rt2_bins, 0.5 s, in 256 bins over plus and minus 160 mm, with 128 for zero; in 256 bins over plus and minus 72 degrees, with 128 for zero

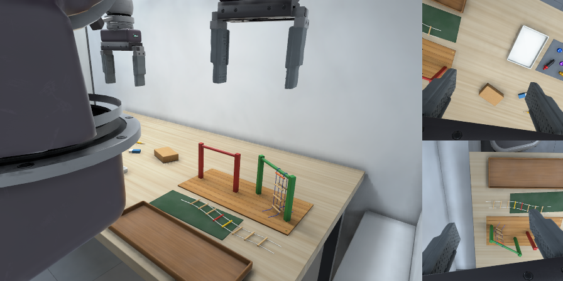R 346 -227 341, 0 0 -100, 0 100 0, 94. L 503 181 300, 0 0 -100, 0 100 0, 94. Camera -18 -352 371, 84 44 -31, 47 -88 2

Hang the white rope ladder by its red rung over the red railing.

0 142 140 115 128 128 140 103 128 128 128 128 128 128 0
